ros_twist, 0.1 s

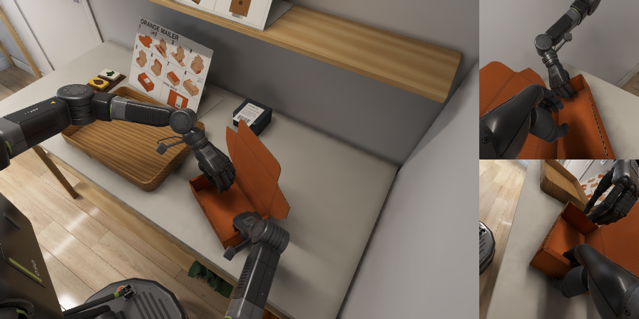R 513 -120 18, 0 0 -100, 16 99 0, 8, tips 14 36 123, 21 58 124, 4 59 123, -12 61 121, -28 61 109. L 524 30 115, 3 -21 -98, -14 97 -21, 31, tips 14 -23 124, 21 -69 126, 4 -69 125, -13 -69 121, -28 -72 109. Base. Camera 267 -421 894, 38 49 -78, 80 -60 1

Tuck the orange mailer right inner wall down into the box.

right_twist: {linear: {x: 0.000, y: 0.000, z: 0.000}, angular: {x: 0.00, y: 0.00, z: 0.00}}
right_gripper: {position: 0.000}
right_thumb: {thumb_x: 0.010, thumb_y: 0.001, thumb_z: 0.004}
right_index: {index_x: 0.000, index_y: 0.000, index_z: 0.000}
right_middle: {middle_x: 0.000, middle_y: 0.000, middle_z: 0.000}
right_ring: {ring_x: 0.000, ring_y: 0.000, ring_z: 0.000}
right_little: {little_x: 0.000, little_y: 0.000, little_z: 0.000}
left_twist: {linear: {x: -0.031, y: -0.014, z: 0.006}, angular: {x: -0.23, y: -0.08, z: 0.86}}
left_gripper: {position: 0.031}
left_thumb: {thumb_x: 0.000, thumb_y: 0.000, thumb_z: 0.000}
left_index: {index_x: 0.000, index_y: 0.000, index_z: 0.000}
left_middle: {middle_x: 0.000, middle_y: 0.000, middle_z: 0.000}
left_ring: {ring_x: 0.000, ring_y: 0.000, ring_z: 0.000}
left_little: {little_x: 0.000, little_y: 0.000, little_z: 0.000}
cmd_vel: {linear: {x: 0.000, y: 0.000}, angular: {z: 0.00}}
